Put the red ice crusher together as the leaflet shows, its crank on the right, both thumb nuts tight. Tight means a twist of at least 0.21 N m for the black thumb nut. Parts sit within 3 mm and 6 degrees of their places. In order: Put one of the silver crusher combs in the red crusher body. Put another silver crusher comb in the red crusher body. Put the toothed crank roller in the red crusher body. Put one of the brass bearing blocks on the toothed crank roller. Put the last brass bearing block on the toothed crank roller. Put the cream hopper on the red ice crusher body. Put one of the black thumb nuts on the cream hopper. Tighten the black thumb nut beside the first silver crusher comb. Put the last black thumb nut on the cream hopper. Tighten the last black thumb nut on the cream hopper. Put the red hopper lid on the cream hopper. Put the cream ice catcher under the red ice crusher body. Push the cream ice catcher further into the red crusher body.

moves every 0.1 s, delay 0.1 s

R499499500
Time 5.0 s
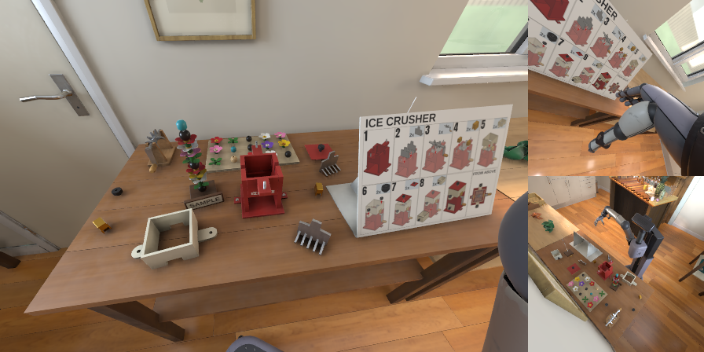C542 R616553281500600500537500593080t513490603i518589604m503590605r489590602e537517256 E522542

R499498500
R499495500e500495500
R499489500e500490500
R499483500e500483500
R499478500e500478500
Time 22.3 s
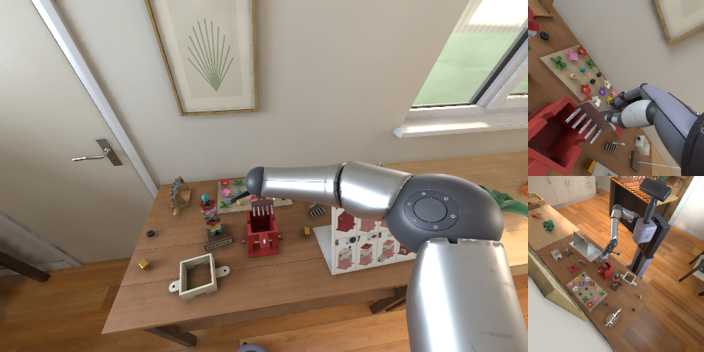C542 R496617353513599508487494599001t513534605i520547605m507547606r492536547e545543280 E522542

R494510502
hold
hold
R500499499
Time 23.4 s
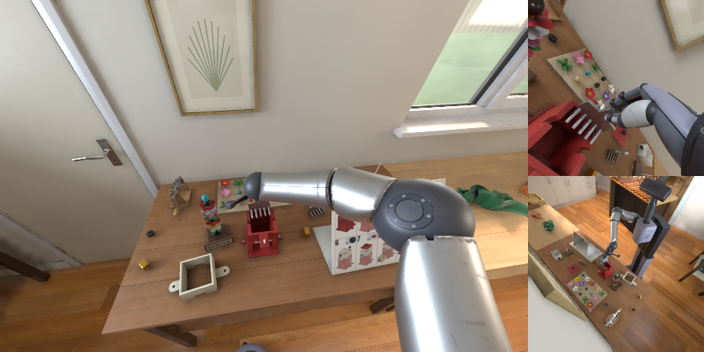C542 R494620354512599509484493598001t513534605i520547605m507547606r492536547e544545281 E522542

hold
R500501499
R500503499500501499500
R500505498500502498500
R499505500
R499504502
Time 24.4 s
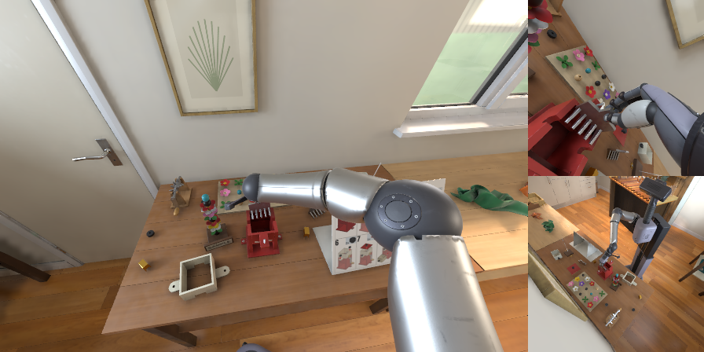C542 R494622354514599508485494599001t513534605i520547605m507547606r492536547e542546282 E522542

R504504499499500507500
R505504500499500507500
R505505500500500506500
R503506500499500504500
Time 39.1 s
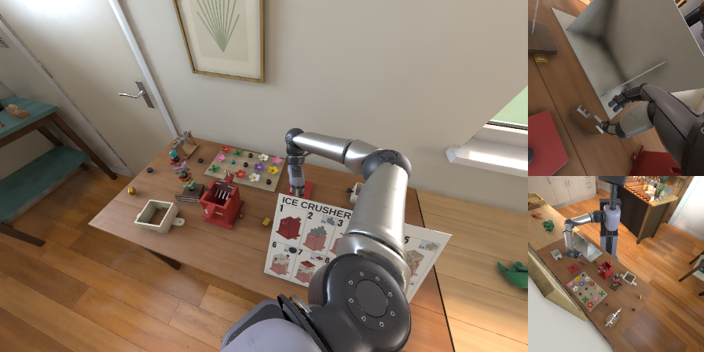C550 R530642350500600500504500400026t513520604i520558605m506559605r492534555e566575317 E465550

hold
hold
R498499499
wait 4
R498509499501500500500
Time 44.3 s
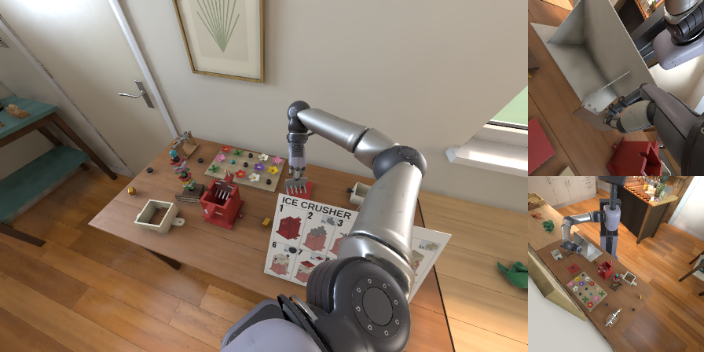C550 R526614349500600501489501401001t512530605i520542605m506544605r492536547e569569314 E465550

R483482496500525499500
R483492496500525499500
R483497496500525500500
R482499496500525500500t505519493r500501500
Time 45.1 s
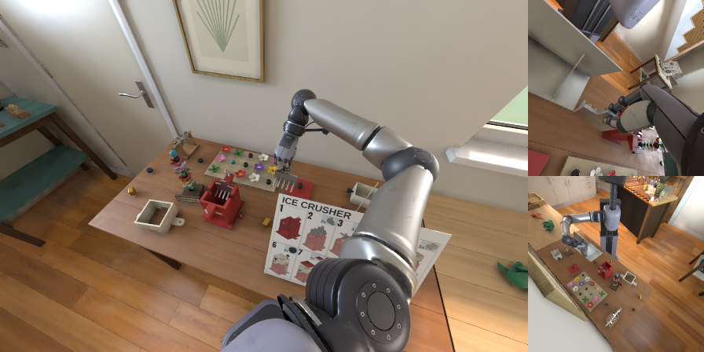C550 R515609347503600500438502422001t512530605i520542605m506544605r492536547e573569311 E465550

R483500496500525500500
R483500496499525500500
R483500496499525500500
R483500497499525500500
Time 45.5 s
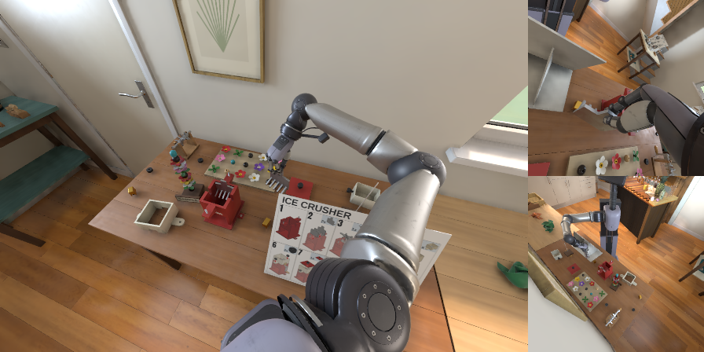C550 R509609346503600498416502446001t512530605i520542605m506544605r492536547e576570309 E465550

R482500497500525500500
R482500496500524500500
R482501496500524500500
R483501496500524500500
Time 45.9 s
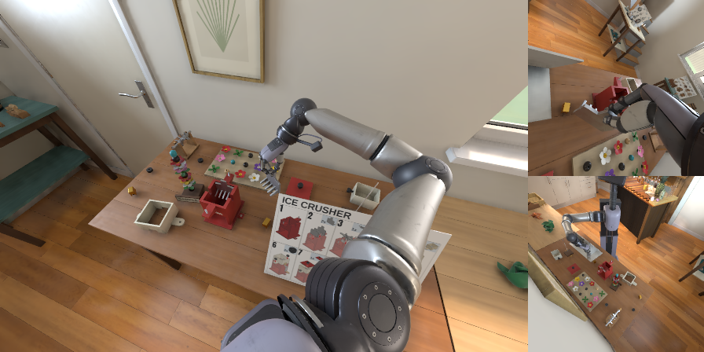C550 R504610346503600497405502468001t512530605i520542605m506544605r492536547e578571307 E465550

R483501496499525500500
R483500496499525500500
R483500496499525500500
R483500497500525500500t506519493
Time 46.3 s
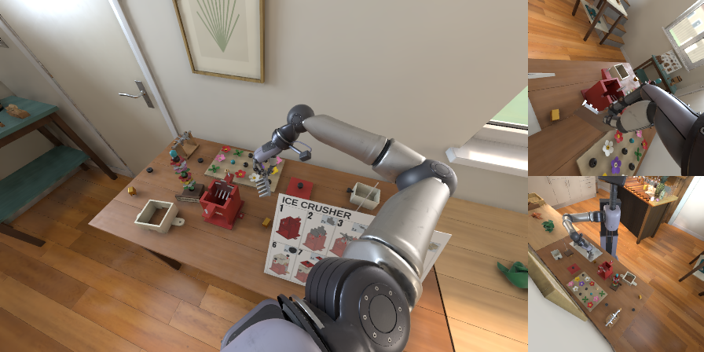C550 R498610344502600495400502499001t513530605i520542606m506544605r492536547e579572306 E465550

R483500496500525500500
R483500496500525500500
R483500496499525500500
R482501496499525500500
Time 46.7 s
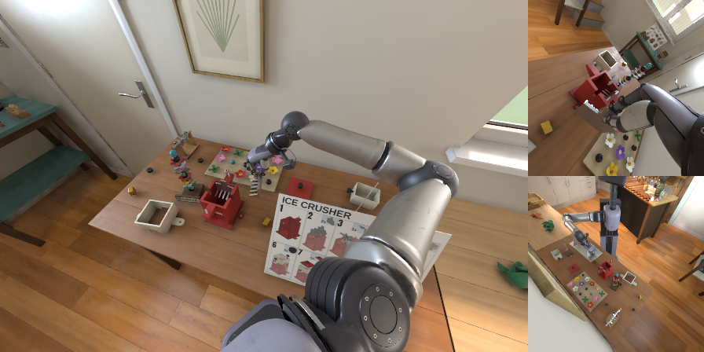C550 R493611344501600495403503524001t514530605i520543606m506544605r492536547e579572306 E465550

R482501496499525500500
R482501496499525500500
R483500496499525500500
R483500497499525501500e490498510
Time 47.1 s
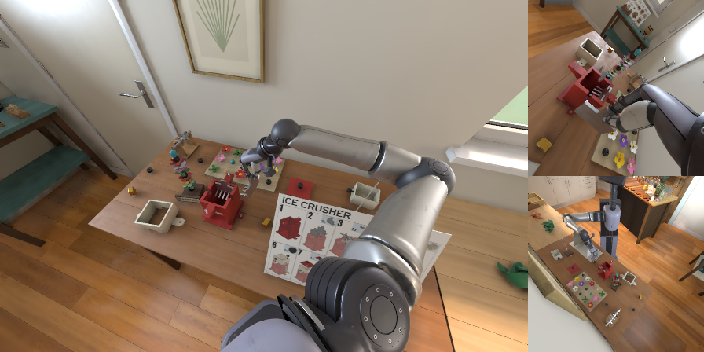C550 R488611343500600493414503550001t514530605i520543606m506544605r492536547e577571308 E465550

R483500496500525501500
R483501496500525501500t503519492m498493497
R482500496500525501500
R482501496499525500500
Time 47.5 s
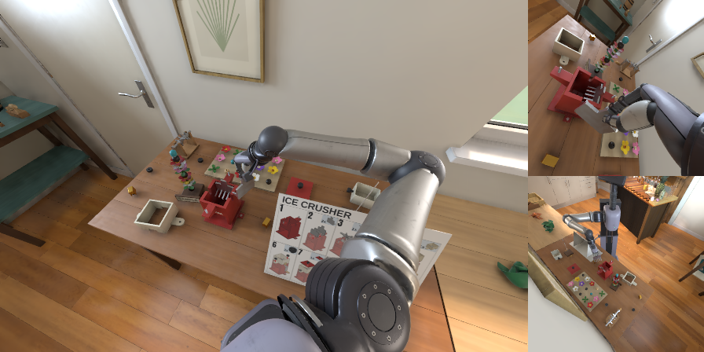C550 R482611342497600493431503572001t514530605i520543606m506544605r492536547e573569312 E465550

R483501496499525500500
R483501496499525500500
R483500496500525501500
R483500496500525501500e470495516
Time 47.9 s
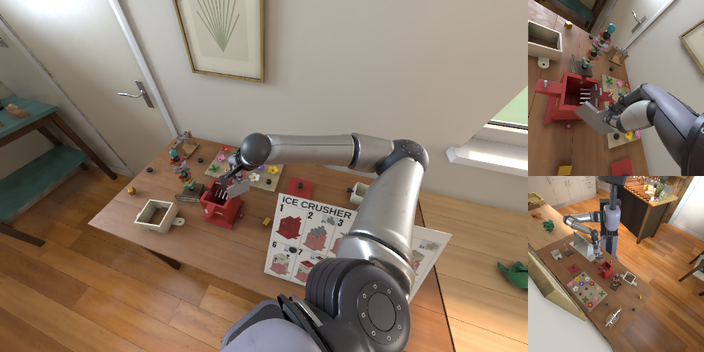C550 R476612341495600493457504590001t514531604i520544606m505544605r492536547e565565317 E465550

R483500496500525501500e470494515
R483500496500525501500e467493514
R483500496500524501500t503518493m500494497e467493513
R483500496500524501500
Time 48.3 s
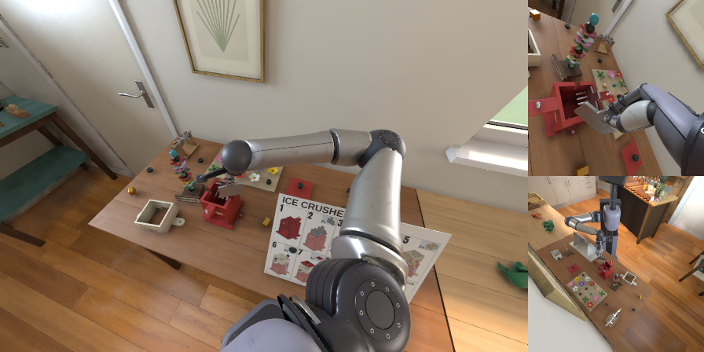C550 R471612340492600494481504598001t514531604i520544606m505544605r492536547e554563322 E465550

R483501496500525501500
R483501496500525500500
R482501495500525500500
R483500495500525500500
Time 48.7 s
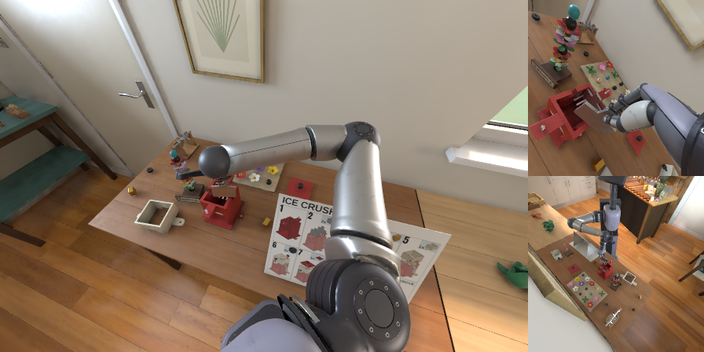C550 R466613339490599496509504600001t513530604i520543606m505544605r492536547e542562325 E465550

R483500495500525501500
R483500495500524501500
R484502495500523501500
R486508496500520501500e470496499
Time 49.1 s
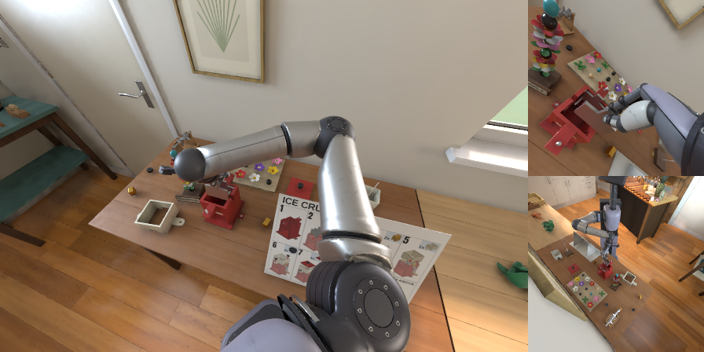C550 R460614338489599499539505592001t513530604i520543606m505544605r492536547e530560326 E465550

R489513497500515501500
R494512498501509500500
hold
hold
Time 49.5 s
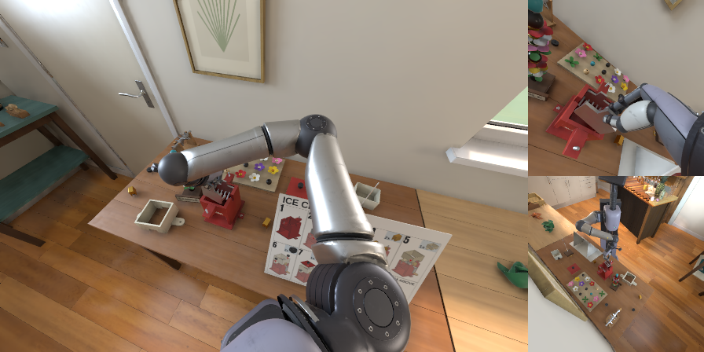C550 R457617337488599501551505586001t513530604i520543606m505544605r492536547e524560326 E465550

R500499498500500500500
hold
Rt502518493
R499500498501497500500
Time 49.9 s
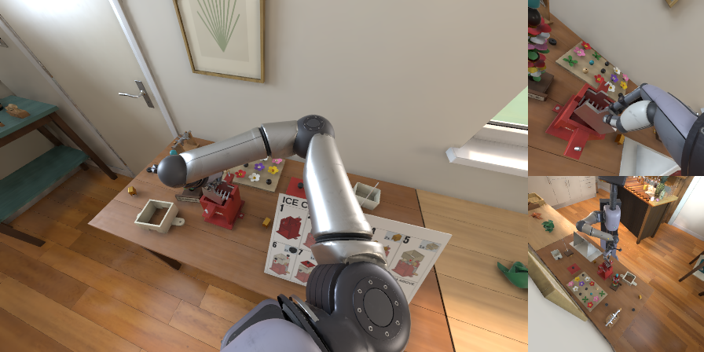C550 R457617337488599501552505586001t513530604i520543606m505544605r492536547e524560326 E465550

R499502498502493500500
R500504497504488500500
R500505496505485500500
R500504495504487500500
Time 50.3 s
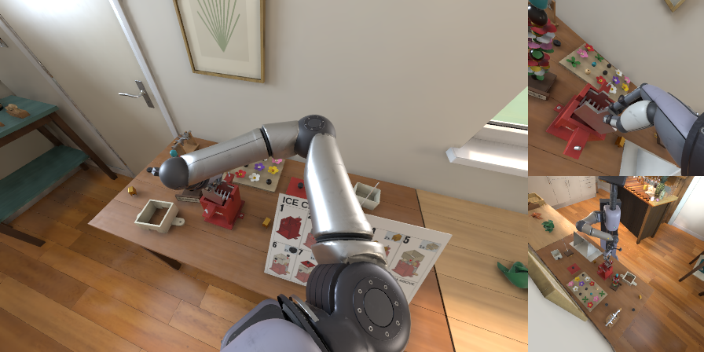C550 R457619337488599503542502591001t513531604i520543606m506545605r492536547e526560326 E465550

R500503494
R499502494
R499501495500499499500
R498502497499499497500
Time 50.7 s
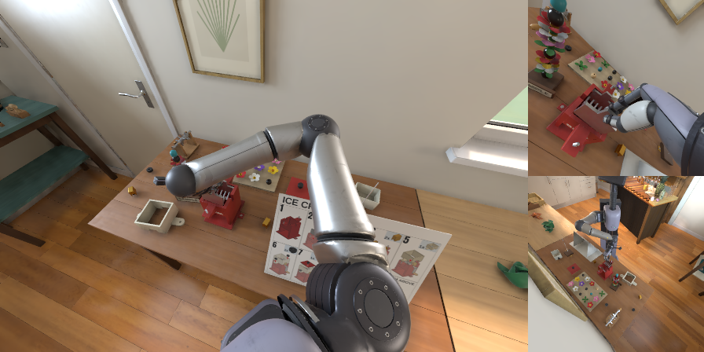C550 R457620336488599504536500593001t513531604i520543606m506545605r492536547e526560326 E465550

R497502499498499495500
R496504500498500493500
R495505500498500493500
R495505500499500494500
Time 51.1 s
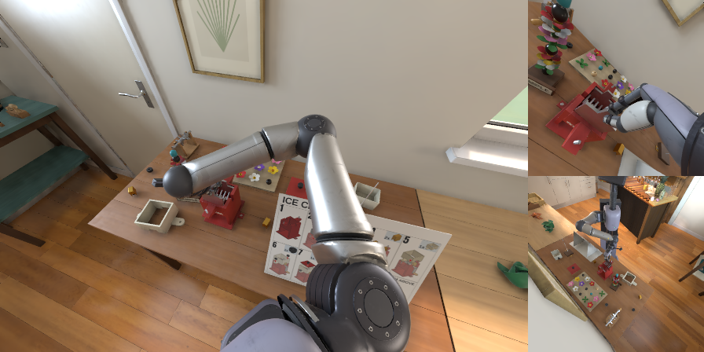C550 R457621336494600503535500594001t513531604i520543606m506545605r492536547e523560326 E465550

R496506500
R498506499500500498500
R499506499501500499500
R499506498502500499500
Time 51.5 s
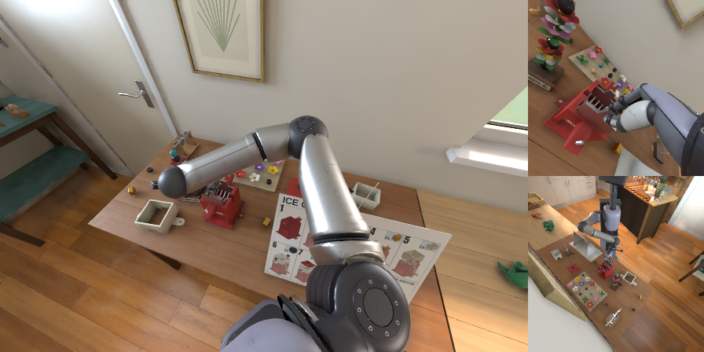C550 R456623336498600502535499594001t513531604i520543606m506545605r492536547e520560326 E465550

R499506498
R500507498502500499500
R500507499e498507501
R500507499
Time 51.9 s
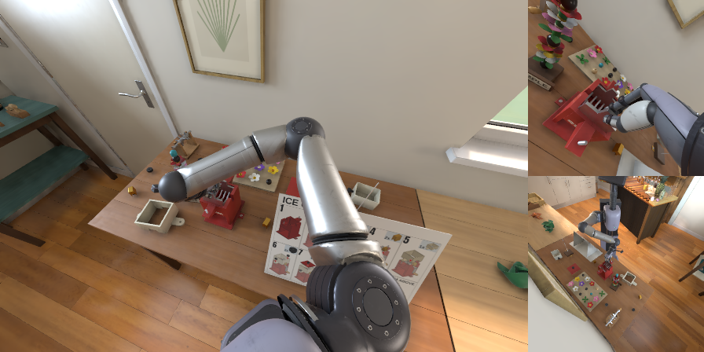C550 R456626336499600504535497594001t513531604i520543606m506545605r492536547e519561326 E465550

R500506499
R500506499
R500506498
R499507498
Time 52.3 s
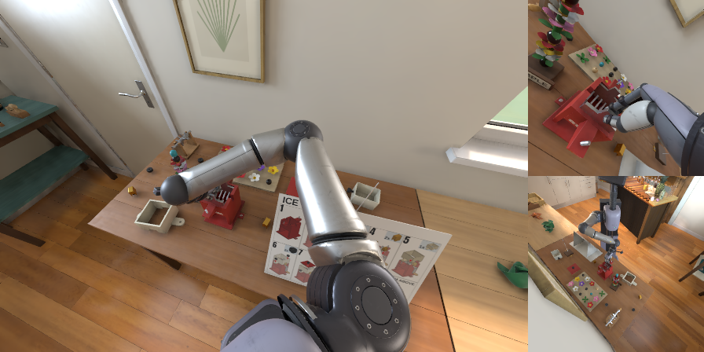C550 R456628336499600504535496594001t513531604i520543606m506545605r492536547e519563326 E465550

R499507499
R499507499
R500506499
R500506498
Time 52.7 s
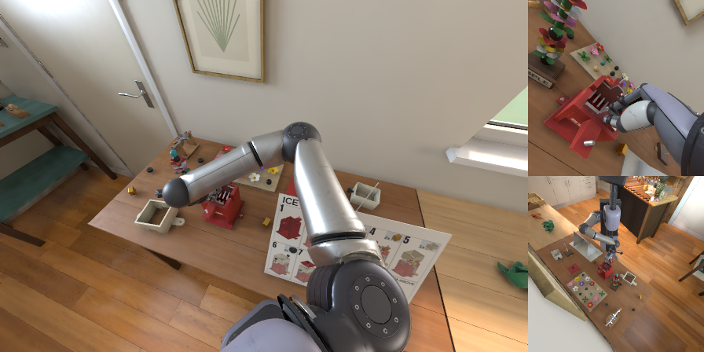C550 R456631336499600504535496594001t513531604i520543606m506545605r492536547e518564326 E465550

R500506499
R500507499
R500505499
hold
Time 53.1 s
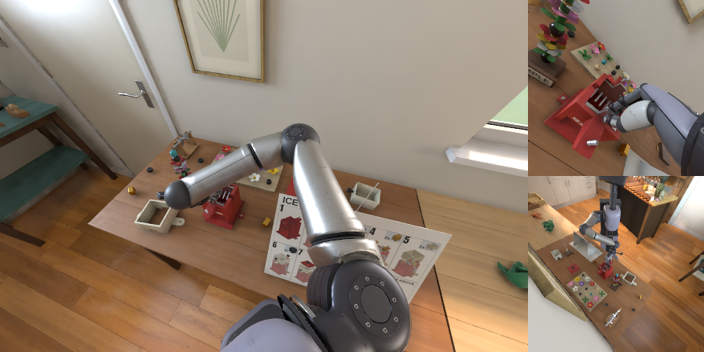C550 R456633336499600504535496594001t513531604i520543606m506545605r492536547e518565326 E465550

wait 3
Rt502517494i499494498m499494498
Rt501508498i499497499m500497499
Rt500499500i500501500m500501500
Rt500498500i500502501m500502500
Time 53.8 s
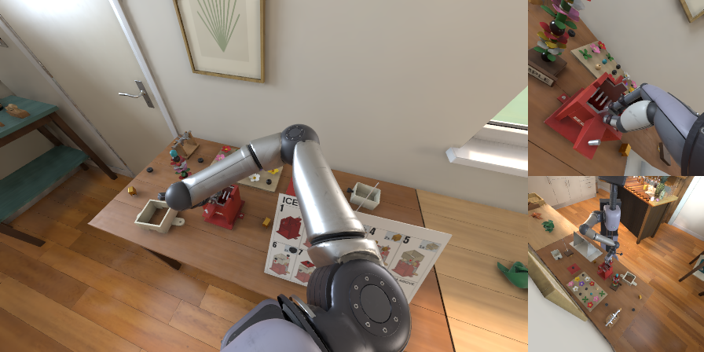C550 R456634336499600504535496594001t513530605i521544606m505545606r492536547e518565326 E465550

Rt500497500i499503501m500503500
Rt500497500i500506501m500504500
Rt500492499i500513499m500510499r500499503
Rt500494500i499509499m500509500r500499504
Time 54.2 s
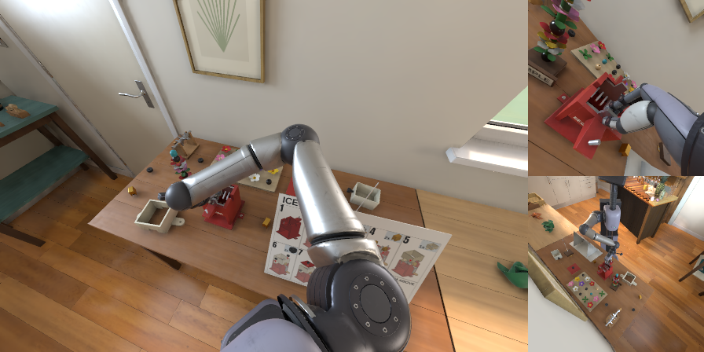C550 R456634336499600504535496594008t513526605i520547607m505548606r492536547e518565326 E465550

Rt500497500i500510499m500507500r500499504
Ri500504499r500499505
Rr500499504
Rr500499504
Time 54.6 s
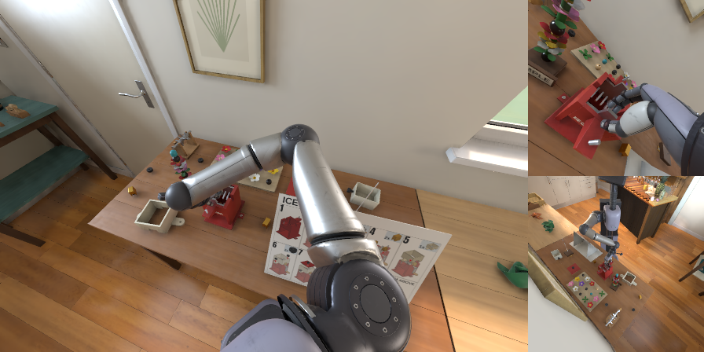C550 R456634336499600504535496594022t513522605i520557606m506556605r492535552e518565326 E465550

hold
R499491499
R499479499
R499462499e508485499
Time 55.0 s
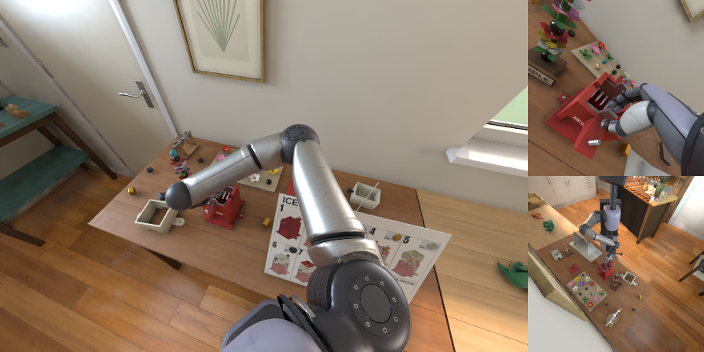C550 R456633336499600504535496594022t513522605i520557605m506557605r492534555e518564326 E465550

R500448498e510476497
R500439499e508462492
R500434499e507450486
R500432499e506445481
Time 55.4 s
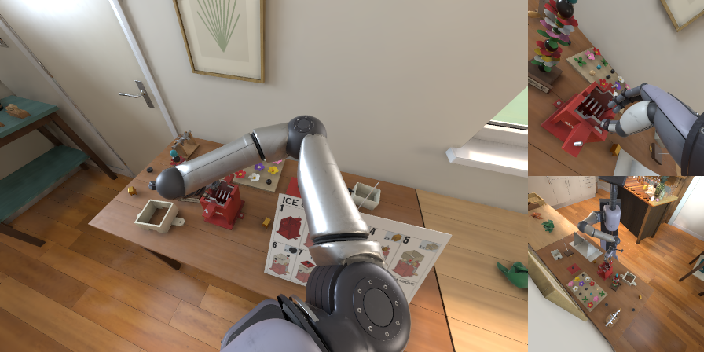C550 R456614336499600504535496594022t513522605i520557605m506557605r492534555e521554324 E465550

R500433498e507451480
R500439498e506460482
R500449498e505468483
R500465499e503477487
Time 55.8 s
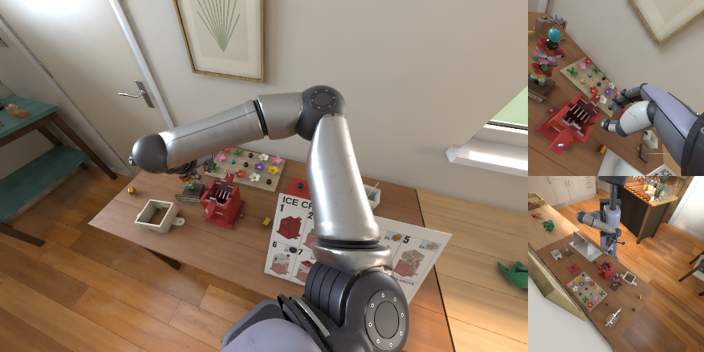C550 R456593336499600504535496594022t513522605i520557605m506557605r492534555e523539318 E465550

R499481499
hold
hold
hold
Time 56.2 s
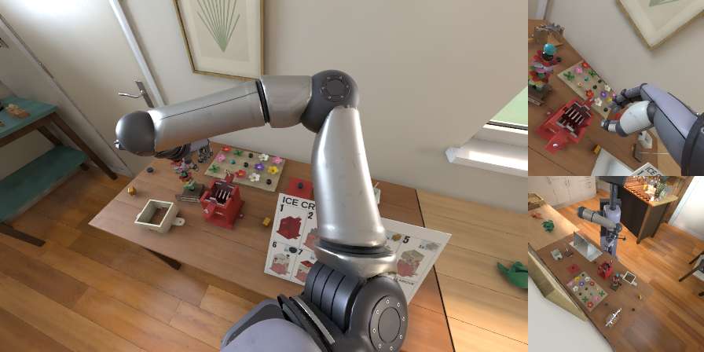C550 R456589336499600504535496594022t513522605i520557606m506557605r492534555e523536316 E465550

hold
Rt500498500i500502500m500499499
Rt500490501i499512502m499490492
Rt500478501i497523501m499484479
Rt500472499i495528499m499481464
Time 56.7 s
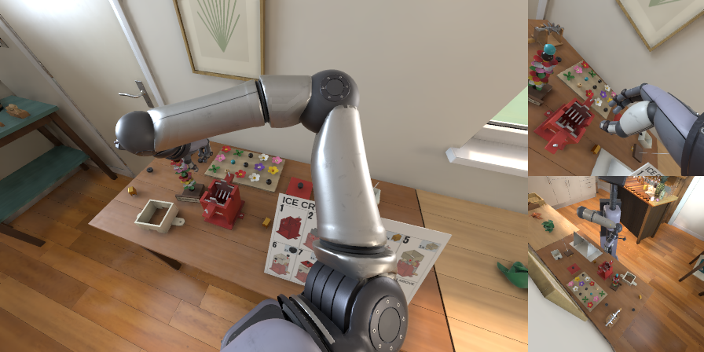C550 R456589336499600504535496594036t513509606i518573607m503543592r492534555e523536316 E465550

Rt500476497i495521496m501489467
Ri495511497m501498480
Rm500499493
Rm500500496
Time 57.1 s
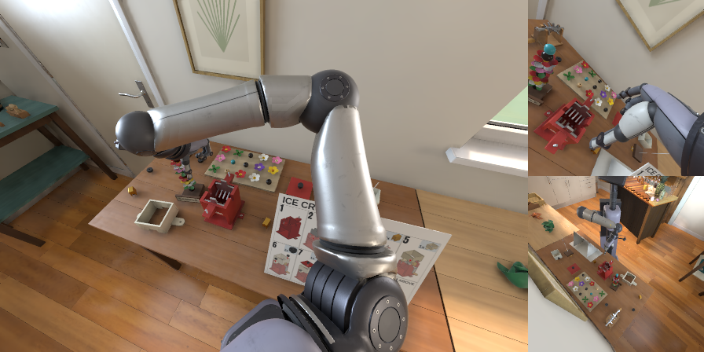C550 R456589336499600504535496594059t512490603i513589604m505537565r492534555e523536316 E465550

hold
B501501500
B503504499
B508508499
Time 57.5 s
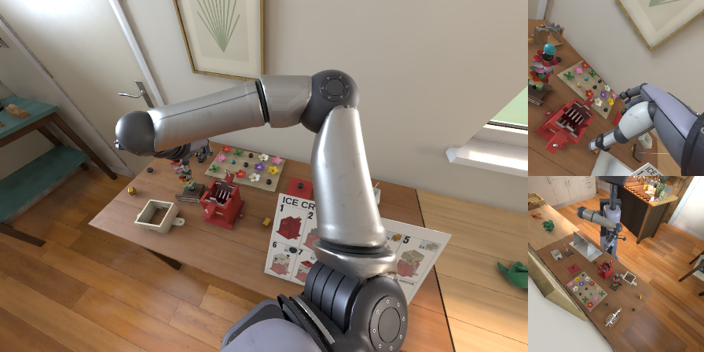C550 R456589336499600504535496594060t512490603i512589604m505537562r492534555e522536316 E465550

B513514498
B518519497
B522524496
R498500499 B526529495
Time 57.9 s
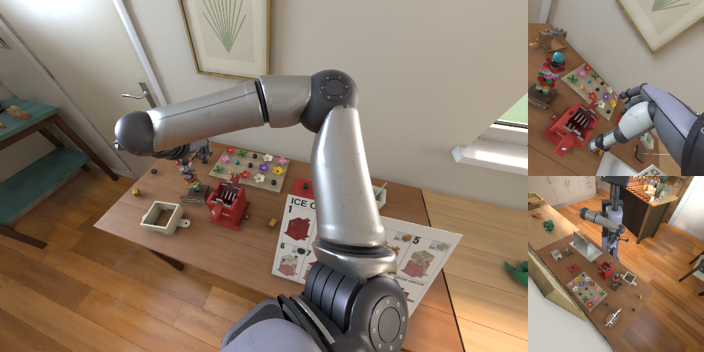C550 R456589336499600504535496594060t512490603i512589604m505537562r492534555e524536316 E465550

B531533494
B535537494
B538541493
B541545492
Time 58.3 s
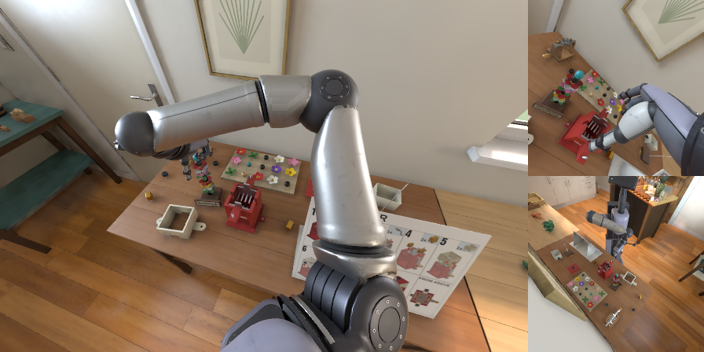C550 R456589336499600504535496594060t512490603i512589604m505537562r492534555e522536316 E465550

B544548492
B547550492
B549552491
B550554491
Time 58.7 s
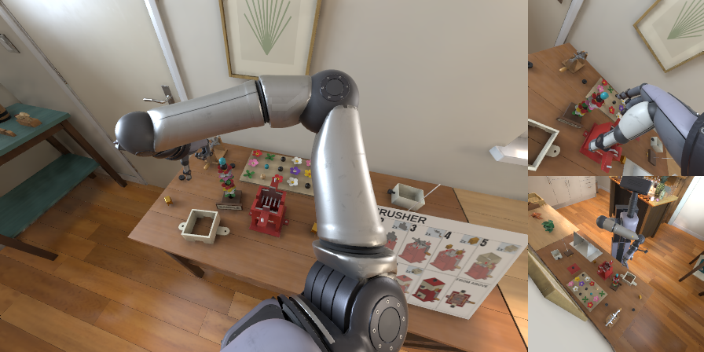C550 R456589336499600504535496594060t512490603i512589604m505537562r492534555e523536316 E465550

B551555491
B552556491
B552556490
B552556490
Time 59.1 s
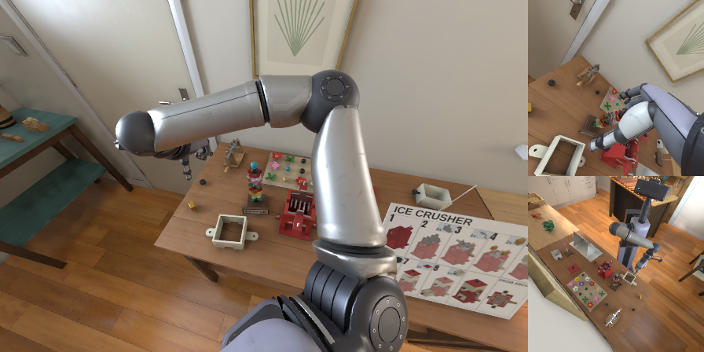C550 R456589336499600504535496594060t512490603i512589604m505537562r492534555e523536316 E465550

B551555491
B550554491
B548552491
B546549492
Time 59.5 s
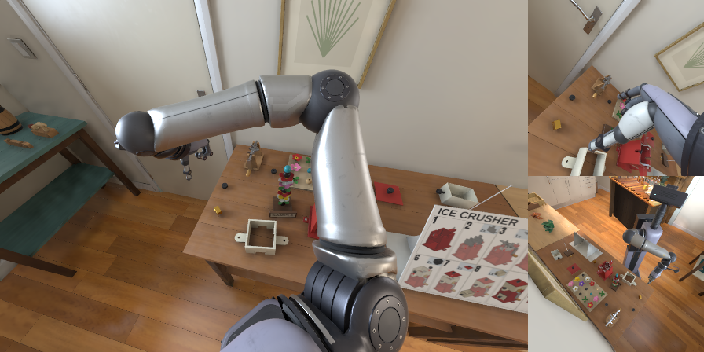C550 R456589336499600504535496594060t512490603i512589604m505537562r492534555e523536316 E465550

B544547492
B541544493
B538540493
B534536494
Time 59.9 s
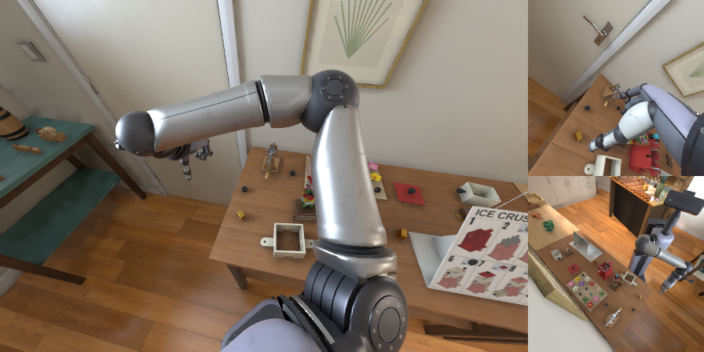C550 R456589336499600504535496594060t512490603i512589604m505537562r492534555e524536316 E465550

B530532494
B525528495
B521523496
B517519497
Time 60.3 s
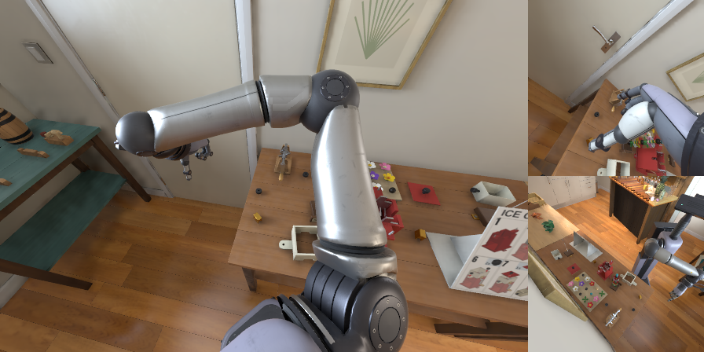C550 R456589336499600504535496594060t512490603i512589604m505537562r492534555e524536316 E465550

B512513498
B507508499
hold
hold
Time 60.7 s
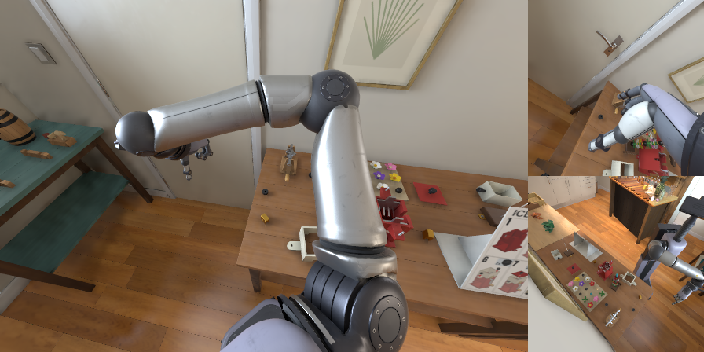C550 R456589336499600504535496594060t512490603i512589604m505537562r492534555e524536316 E465550

hold
hold
hold
hold
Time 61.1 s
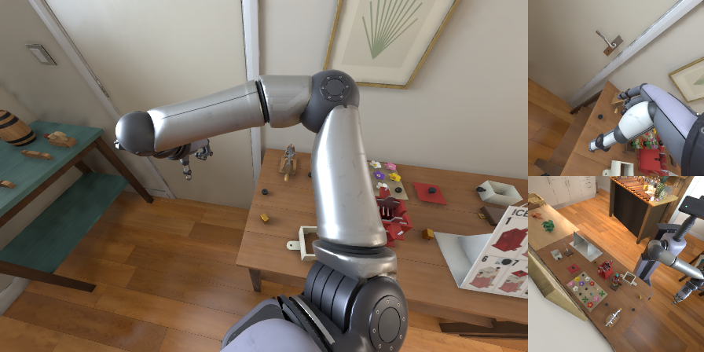C550 R456589336499600504535496594060t512490603i512589604m505537562r492534555e523536316 E465550

hold
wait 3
R508504507500499500500t500511502i500493502
R517510516500498500500i500489501
R529517528500496500500i500490501
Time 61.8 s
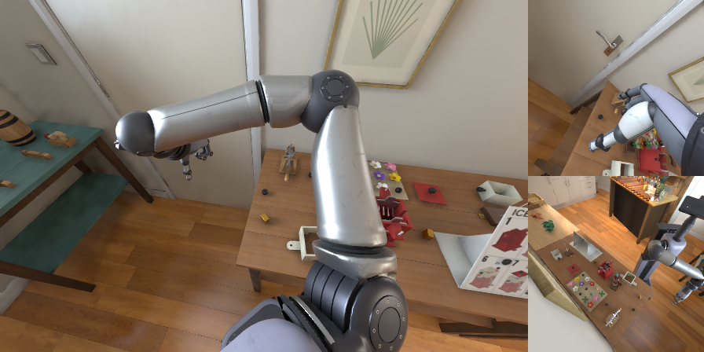C550 R457590337499600504535496594054t513494604i512585605m505537562r492534555e526537317 E465550

R537521536500495500500i500496500e541518509
R543525541501495499500t500503500i500499500e546522509
R545526542501494499500t500508500i500494501m500500499r500500499e547525507
R546527543501494499500t500501500i500497500m501500500r500499500
